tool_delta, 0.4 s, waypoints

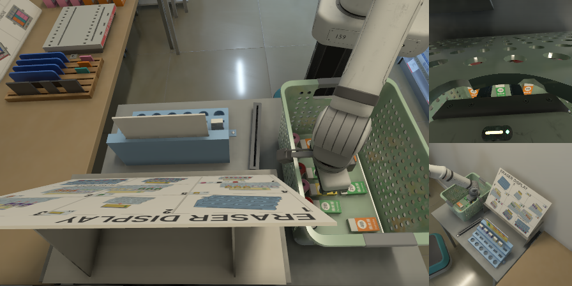R 213 564 214, 17 99 0, -4 0 100, 33. Camera 1427, -6 86 50, 100 7 0

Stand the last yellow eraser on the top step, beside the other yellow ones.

R509496544500494503500
